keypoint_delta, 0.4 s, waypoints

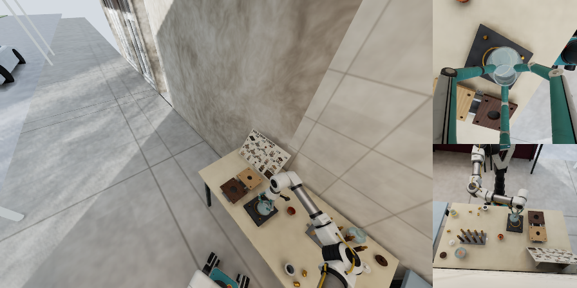R 330 977 390, 0 100 -1, -87 -1 -49, 39, tips 0 -26 198, 22 13 199, -22 13 199. Base. Camera 1147, 0 71 70, 100 0 0

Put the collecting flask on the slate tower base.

R497545532489499496515501510t500515495i478486492m522487492 B500500500
